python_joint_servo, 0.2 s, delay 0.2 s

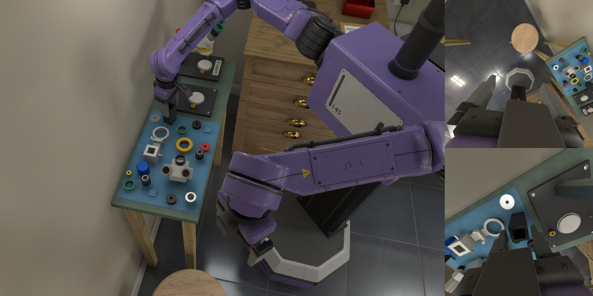R joints 115 83 45 100 -67 -82 99, 440 -473 83, 0 0 -100, -86 -51 0, 50. L joints 144 -1 24 63 18 -101 53, 576 113 405, 0 0 -100, 0 -100 0, 94. Torso joints 787. Camera 749 259 1012, -34 -44 -83, -85 53 6
right.servo_j([2.013, 1.448, 0.783, 1.745, -1.162, -1.438, 1.730])
right.gripper.move(0.050)
left.servo_j([2.518, -0.013, 0.416, 1.099, 0.313, -1.758, 0.920])
left.gripper.move(0.094)
torso.move(0.787)

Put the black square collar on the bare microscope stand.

right.servo_j([2.011, 1.449, 0.781, 1.747, -1.166, -1.437, 1.732])
right.gripper.move(0.010)
